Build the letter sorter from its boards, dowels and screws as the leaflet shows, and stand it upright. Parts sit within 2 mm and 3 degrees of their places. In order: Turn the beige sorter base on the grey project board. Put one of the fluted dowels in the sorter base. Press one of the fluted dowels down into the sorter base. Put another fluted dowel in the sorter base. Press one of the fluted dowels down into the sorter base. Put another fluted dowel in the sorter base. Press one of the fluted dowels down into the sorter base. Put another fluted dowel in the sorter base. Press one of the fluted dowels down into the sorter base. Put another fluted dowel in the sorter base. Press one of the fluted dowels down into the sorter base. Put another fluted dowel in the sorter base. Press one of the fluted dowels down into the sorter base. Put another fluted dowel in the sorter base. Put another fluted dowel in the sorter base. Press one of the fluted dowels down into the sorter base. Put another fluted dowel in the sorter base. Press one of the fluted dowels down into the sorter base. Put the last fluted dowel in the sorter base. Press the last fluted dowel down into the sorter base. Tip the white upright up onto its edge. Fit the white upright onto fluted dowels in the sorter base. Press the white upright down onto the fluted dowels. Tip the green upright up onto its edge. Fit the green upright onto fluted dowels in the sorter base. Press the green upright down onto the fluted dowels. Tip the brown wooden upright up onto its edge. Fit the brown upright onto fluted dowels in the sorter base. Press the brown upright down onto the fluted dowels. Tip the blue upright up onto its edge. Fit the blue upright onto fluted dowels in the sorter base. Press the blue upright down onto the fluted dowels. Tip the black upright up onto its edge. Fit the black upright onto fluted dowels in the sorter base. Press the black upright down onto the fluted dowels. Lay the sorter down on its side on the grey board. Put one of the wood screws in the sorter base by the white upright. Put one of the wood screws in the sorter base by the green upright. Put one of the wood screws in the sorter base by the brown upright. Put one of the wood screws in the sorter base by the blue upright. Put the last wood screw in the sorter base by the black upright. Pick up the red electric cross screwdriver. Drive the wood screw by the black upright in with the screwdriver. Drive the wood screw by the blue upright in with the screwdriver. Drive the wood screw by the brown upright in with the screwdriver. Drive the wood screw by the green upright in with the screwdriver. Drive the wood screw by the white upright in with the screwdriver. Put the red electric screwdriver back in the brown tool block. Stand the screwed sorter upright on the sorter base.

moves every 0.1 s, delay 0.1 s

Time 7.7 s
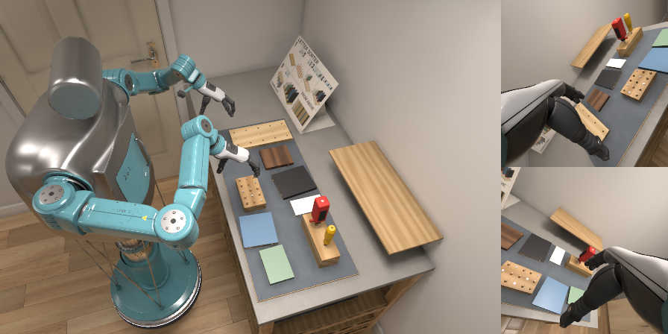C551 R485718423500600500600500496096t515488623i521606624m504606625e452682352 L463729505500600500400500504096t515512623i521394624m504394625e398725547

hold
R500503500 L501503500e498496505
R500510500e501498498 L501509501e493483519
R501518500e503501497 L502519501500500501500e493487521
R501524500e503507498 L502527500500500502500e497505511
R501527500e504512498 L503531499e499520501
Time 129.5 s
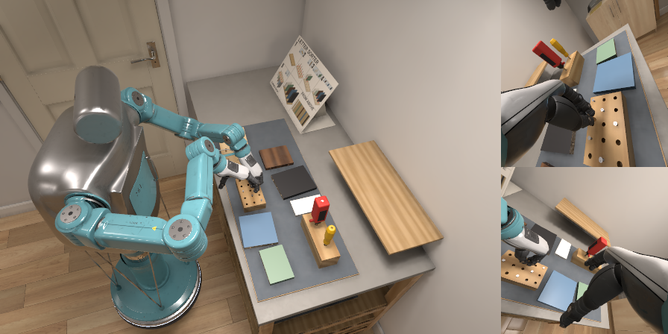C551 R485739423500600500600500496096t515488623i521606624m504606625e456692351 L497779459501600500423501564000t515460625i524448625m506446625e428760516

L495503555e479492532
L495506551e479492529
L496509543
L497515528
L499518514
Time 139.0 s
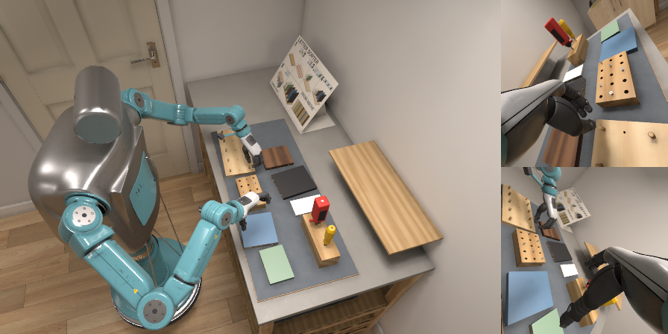C551 R498746400524597507563478575096t515488623i521606624m504606625e436731321 L497784487500600500423500564015t515468625i524438625m506438625e418756531

R486507487497506514500
R488506489497505512500
R490504491497504509500e500501500
R492503493498503507500e500503501
R494502495499502505500
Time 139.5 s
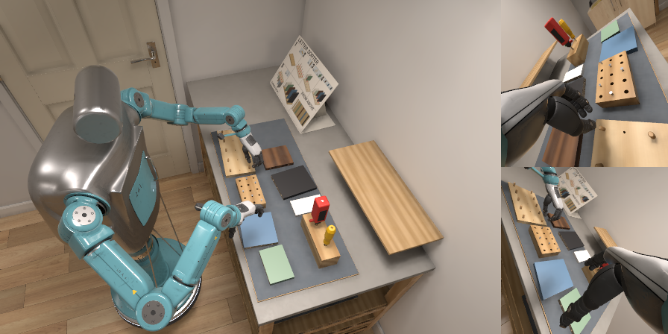C551 R490750394503600501572497569096t515488623i521606624m504606625e435731321 L497784487500600500423500564015t515468625i524438625m506438625e418756531

hold
R499500499
hold
hold
L500499500
L500496500
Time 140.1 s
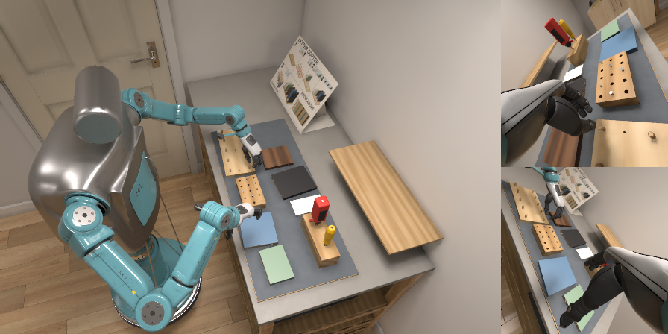C551 R489750393500600500573500568096t515488623i521606624m504606625e435731321 L497784487500600500423500564015t515468625i524438625m506438625e418756531

L500492500
L500488500
L500486500
L500487500
L500490500
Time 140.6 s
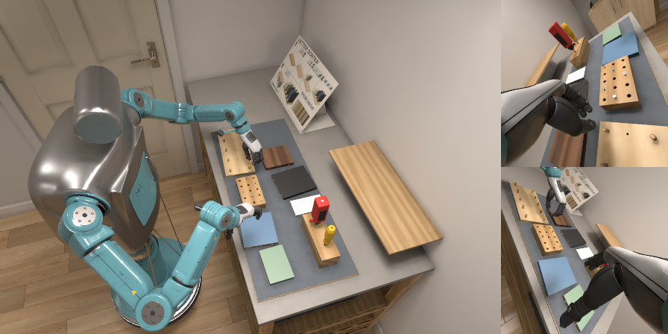C551 R489750393500600500573500568096t515488623i521606624m504606625e435731321 L497778487500600500423500564015t515468625i524438625m506438625e419755532

L500494500
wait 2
L500500500
hold
B502497502
B506490508
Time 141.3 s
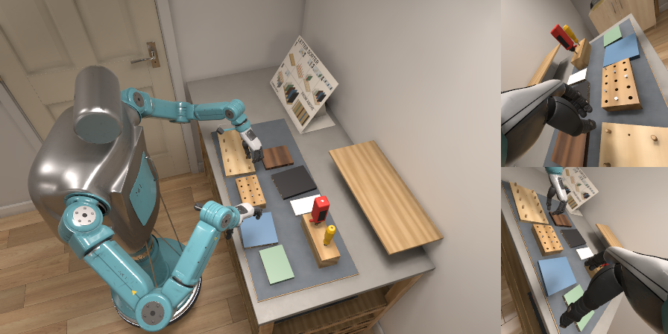C551 R489750393500600500573500568096t515488623i521606624m504606625e435731321 L497776487500600500423500564015t515468625i524438625m506438625e420754532

B513479517
B520468526
B526460533
B530454538
B533450541
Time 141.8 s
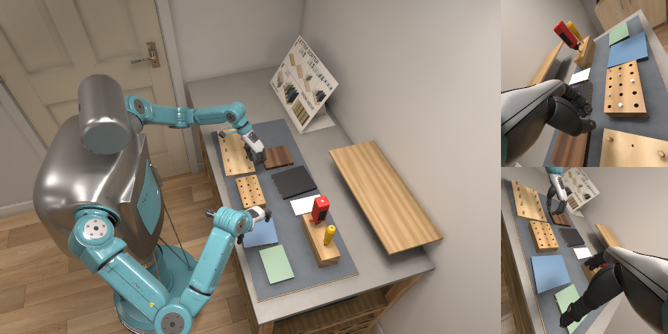C551 R499750388500600500568500573096t515488623i521606624m504606625e451731313 L500776483500600500419500558015t515468625i524438625m506438625e420754522

B534449542
B533450542
B530453539
B526459534
B521467527
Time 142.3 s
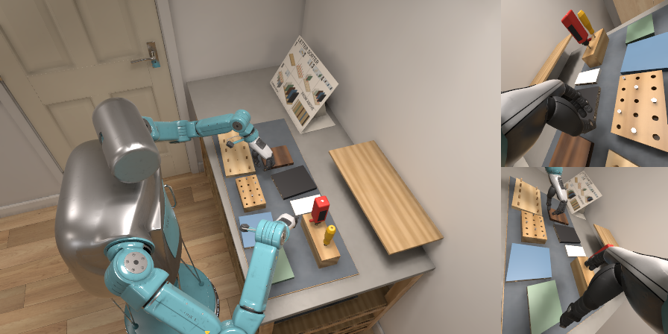C551 R522750382500600500555500583096t515488623i521606624m504606625e487731299 L508776476500600500410500544015t515468625i524438625m506438625e423754501

B515477520
B508487511
hold
hold
hold
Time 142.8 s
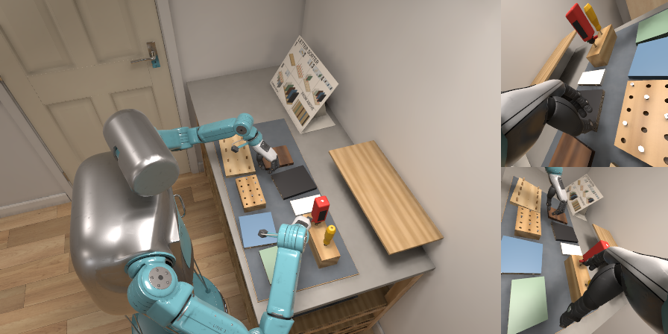C551 R532750380500600501550500587096t515488623i521606624m504606625e502731296 L512776473500600500408500538015t515468625i524438625m506438625e425754493

hold
hold
hold
hold
Lt503499500i501496501
Lt525489497i502477502m500488504
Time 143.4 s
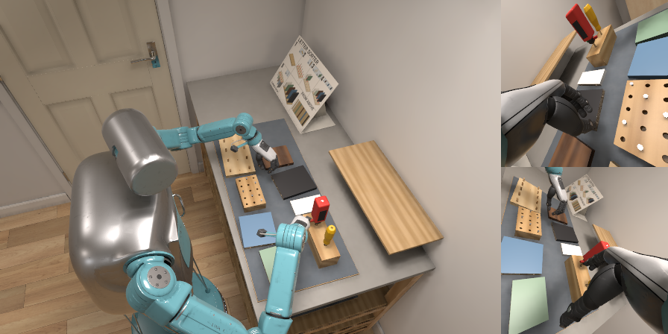C551 R531750380500600500550500587096t515488623i521606624m504606625e501731296 L511776473500600500408500539015t515468625i524438625m506438625e424754493

Lt545471485i504448494m500460505
Lt545455470i502434478m499433493
Lt522447459i500449475m498428475
Lt495454462m498454476
Lt490474478i499491492
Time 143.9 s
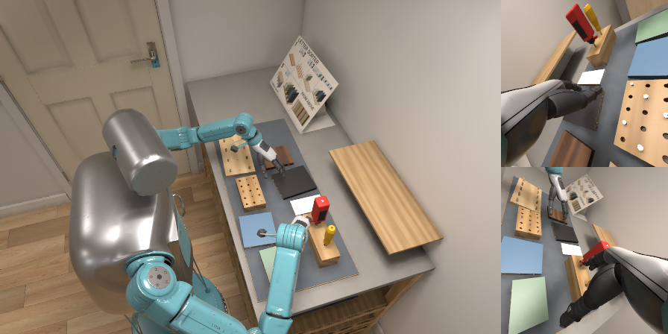C551 R532750380500600500550500587096t515488623i521606624m504606625e501731296 L512776473500600500408500539039t569424596i527369609m506370621e424754493

Lt492490492i500496496m499493493
Lt497502504i501504504m500516511
Lt493510512i503512510m500573518
Lt486517516i503523517m501605483
Lt479518513i502519513m501582445
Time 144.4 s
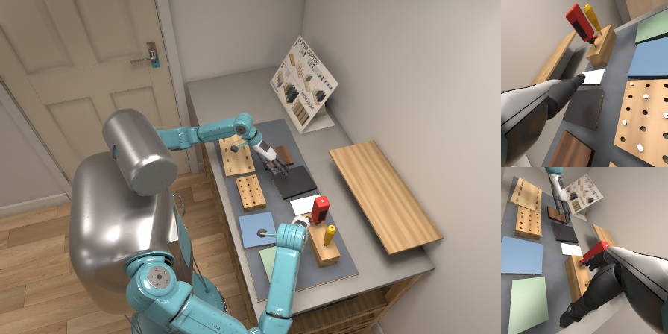C551 R532750380500600500550500587096t515488623i521606624m504606625e501731296 L512776473500600500408500539015t556402581i528366606m504379623e424754493

Lt482513507i501512507m501535448
Lt489507503i499510504
Lt496503501m500500493
Lt499503501m500499494
Rt504502501i500502499 Lt500502500
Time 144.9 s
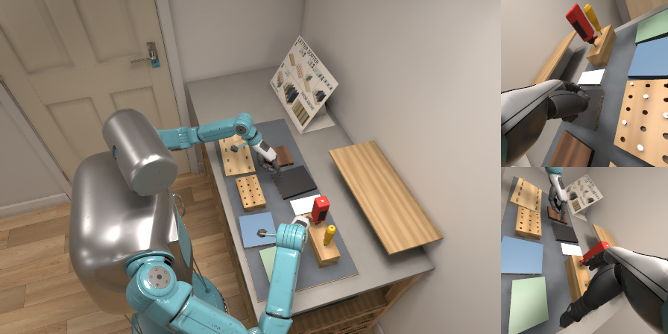C551 R532750380500600500550500587096t515488623i521606624m504606625e501731296 L511776473500600500408500539000t533420594i529389621m505461569e424754493

Rt531521502i501510496m500507499
Rt555551491i503526485m500518496
Rt553578471i505533478m500534487
Rt518587455i504527478m500532484
Rt488566461i503516484m500524483
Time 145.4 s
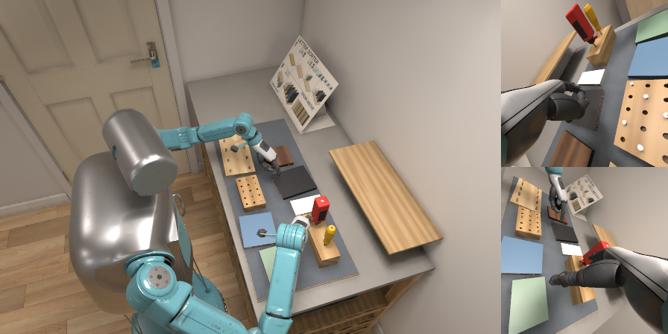C551 R532750380500600500550500587078t572535614i524629612m504627621e501731296 L511776473500600500408500539000t533422594i529390621m505460564e424754493

Ri501506493m500512489
Rt488511494i501501499m500504496
Rt494499504i501492508m500484511
Rt491491512i502485513m501427519
Rt484485515i502476517m501395483
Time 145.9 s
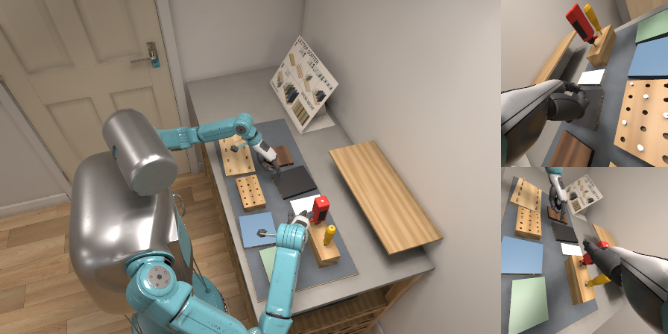C551 R532750380500600500550500587029t560599578i527640602m504646608e501731296 L512776473500600500408500539000t533422594i529390621m505460564e424754493

Rt477483512i502483511m501418447
Rt482488506i501489506m500465448
Rt490496500i500491504
Rt496497500m500500493
Rt499496502m500500494
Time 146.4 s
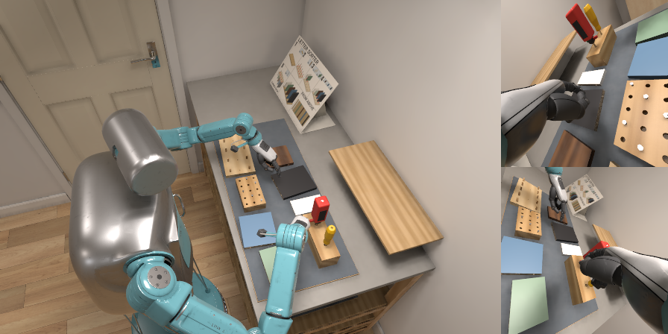C551 R532750380500600500550500587000t534581594i529614619m505540569e501731296 L511776473500600500408500539000t533422594i529390621m505460564e424754493

R500502502t500497501 L502500499500499500500
R500507506501500500500 L506501496499497501500
R500516513503500501500 L513502491498494503500
R500525520505500502500 L520503486497490505500
R501532525507500502500 L526504483496487506500
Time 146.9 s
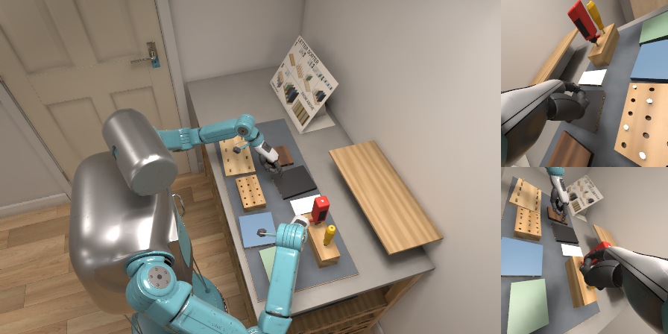C551 R531753383499600502550498587000t533579594i529610621m505540564e501733297 L514777471498600498406499534000t533422594i528390621m505460564e428754492

R500536529508500501500 L530504480496485506500
R500538531508500501500 L531504479496484506500
R500539532508500502500 L531505479496484507500
R500539532508500502500 L531505479496484507500
R500539532508500502500 L531504479496484506500
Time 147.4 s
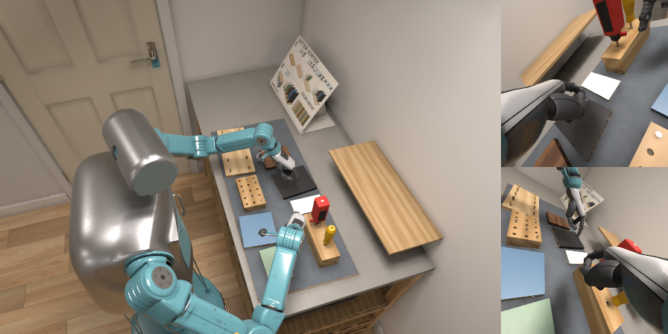C551 R532772399496599515550489586000t533579594i529610621m505540564e497745305 L529779461487599488401488509000t533422594i528390621m505460564e445754480

R501538531508500501500 L531504479496484506500
R500536528507500501500 L531505479496484506500
R500532523506500501500 L531505479495484506500
R500526516504500500500 L531505479495484506500
R500519509503500500500 L530505480496485506500
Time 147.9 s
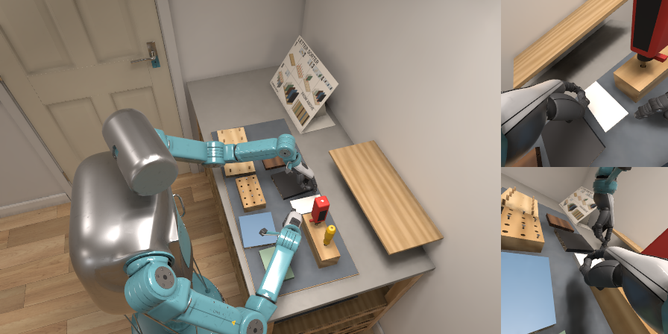C551 R532791415492596527551480584000t533579594i529610621m505540564e492755316 L545781449480595475405475481000t533422594i528390621m505460564e462747466

R500512503 L528506481497486505500
R501506501 L523508484497488504500
R500502500 L516510489498492503500
L510509495499495501500e510481491
L504507499e505491499
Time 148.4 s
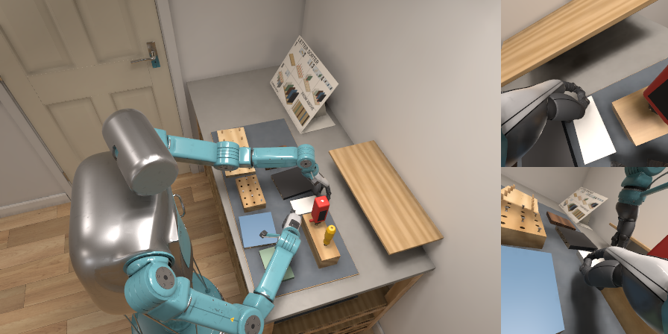C551 R532797417492595530551478583000t533579594i529610621m505540564e490757319 L558785439477591465415464463000t533422594i528390621m505460564e475732452

L501505501e501498501
Le500501502
L500502500
hold
hold
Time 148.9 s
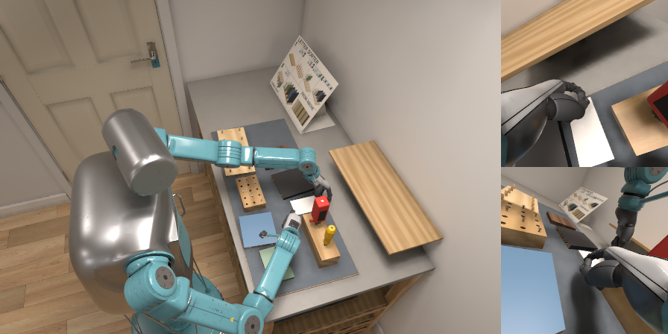C551 R532797417492595530551478583000t533579594i529610621m505540564e490757319 L559787439478591464415464461000t533422594i528390621m505460564e476730452

R501502500 L501501500
R501504501 L501504500
R501506501 L502506499499500501500
R500508501 L502508500
R500509500 L501508500
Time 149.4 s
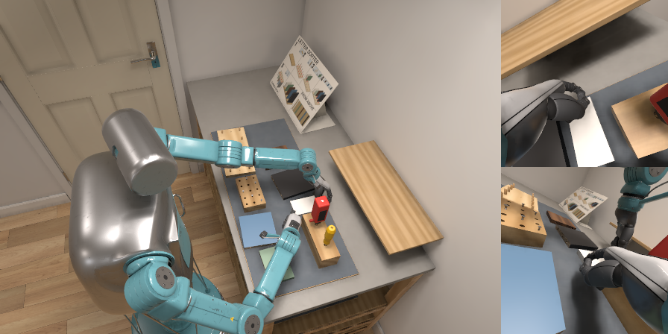C551 R532798417492595530551478583000t533579594i529610621m505540564e490757319 L559789439477590463416463461000t533422594i528390621m505460564e477728450

R500509500 L500509501
R500507501500500499500 L500507500
R500505500 L500504499
L500502500
R500501500 Le499503503
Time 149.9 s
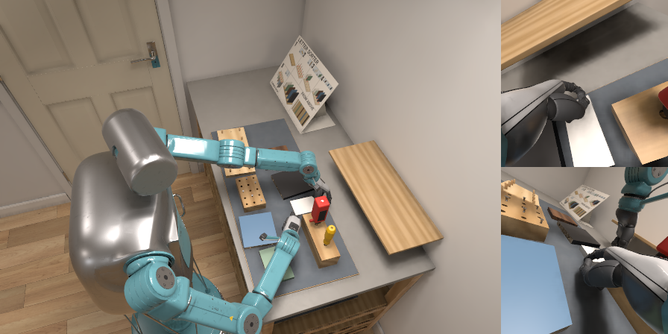C551 R532802417493595530550478583000t533579594i529610621m505540564e489758320 L559793439477590463416463461000t533422594i528390621m505460564e479724447

hold
hold
hold
R503500501 L498500499
R506500502 L495500498
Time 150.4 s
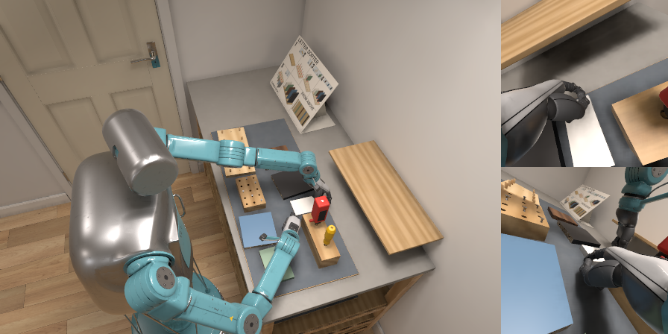C551 R532803417493595530550478583000t533579594i529610621m505540564e489758320 L559793439477590463416463461000t533422594i528390621m505460564e479725447

R506499502 L494501499
L495500499
R502500500
Ri499501500
R501498500 L500499501
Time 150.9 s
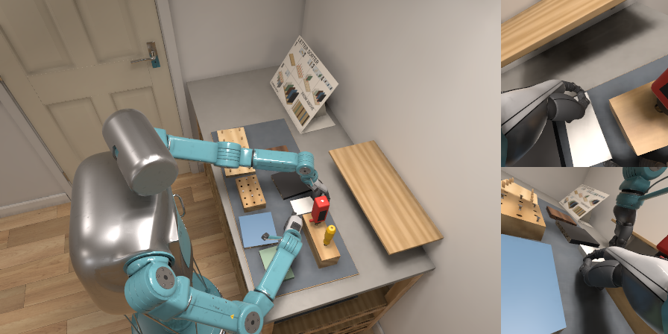C551 R534803418493595530550478584000t533579594i530609621m505540564e490757321 L557793438477590463416463461000t533422594i529388620m505460564e475732452

R501496500 L500496501
R501493500i498502499 L500493500i500503502
R501491500 L499491499
R501488499i498503499 L500489500i500505502
R500486500 L499487500i500504502
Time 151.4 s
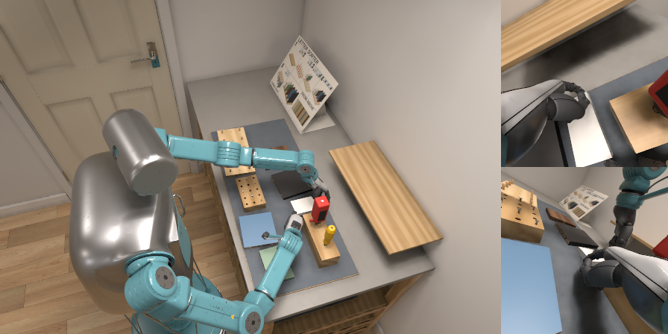C551 R534800418493595530550478584000t533579594i529608622m505540564e490757321 L557790438477590463416463461000t533422594i529387620m505460564e475732453

R500486502 L499486501i499506502
R500487503i499503499 L499488502499500500500i499505502
R500488503496501499500i499504499 L499491504496500499500i498506502
R500488504492501498500 L498493506492500498500
R499487506487500497500 L497496508487500497500e491507519
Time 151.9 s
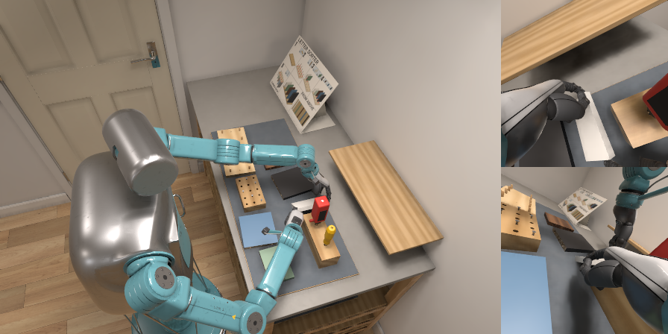C551 R534793418493596528550479584000t533579594i529609622m505540564e492755321 L557784439478590461415463462000t533422594i530388621m505460564e474732457

R499486507483500496500i498505498 L496498510483500496500i499506502
R498485510482501495500i498504498 L495498513482500496500i499506502
R498486511482501495500i498505498 L495499514481500495500i499507502
R498487512481501495500i498505498 L495500514481500495500
R498488512481501495500 L496502514482500495500
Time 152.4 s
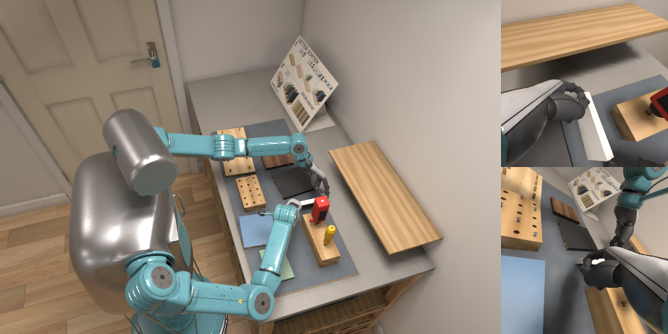C551 R533787422500600500549500587000t533579594i529609622m505540564e498747332 L556781444484577438412460473000t533422594i529389621m505460564e469737466

R498491513485501496500i497505498 L496503513485500496500i499507503
R498495512489501496500 L495504512489500498500i499507503
R499497510 L496503510494500499500
R499498508498501499500 L497502508i498508503
R500500506i497505497 L497501506
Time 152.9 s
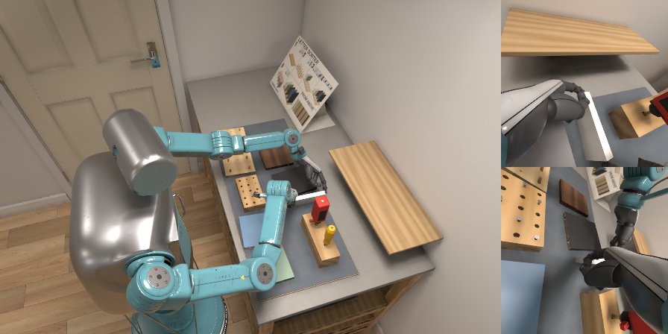C551 R532783427506597477549517585000t533579594i529610622m505540564e499739347 L554782450489561422410460482000t533422594i529388621m505460564e467738469

R500500506e500495506 L497501505
R501500504i497504498 L498502504
R501500502
Ri497503499
Li499508502
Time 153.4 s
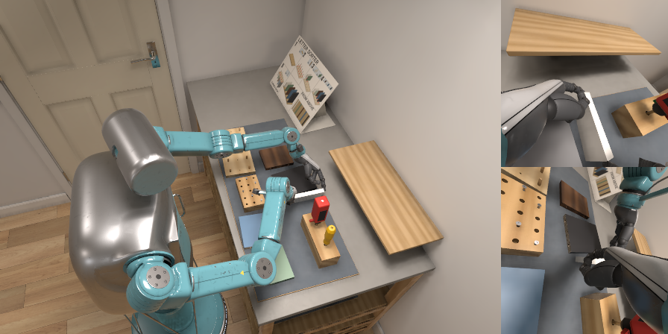C551 R531783429506597477549517585000t533579594i529610621m505540564e499738350 L554782453489561422410461482000t533422594i529389621m505460564e467737470

hold
Ri496504499 Li499509502
hold
hold
R501500503 L498501503i498509503
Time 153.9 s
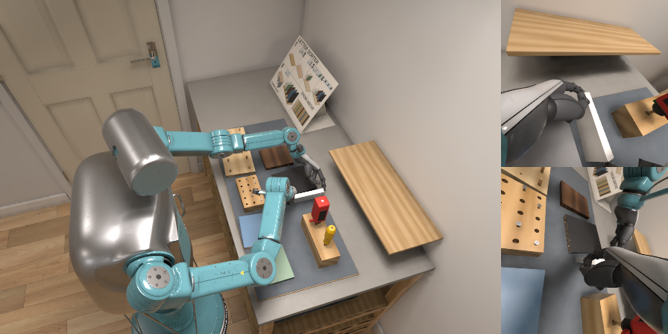C551 R531783429506597477549517585000t533579594i529609622m505540564e499738350 L554782453489561422410461482000t533422594i529390621m505460564e467737470

R500500505i497505498e502494505 L497501505
R500500507e503492505 L497501506
R500500507e502492506 L497502506
R500500506e501493506 L497501506
R501500506i497505497e500494505 L497501506
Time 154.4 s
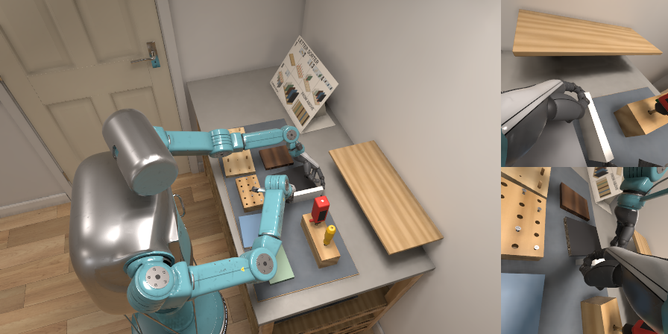C551 R530783432506597477549517585000t533579594i528609622m505540564e500735352 L553782455489561422410461482000t533422594i529390621m505460564e467737471

R501500504e500496504 L497501504
L498501501
Ri497505498
Ri497504499
hold
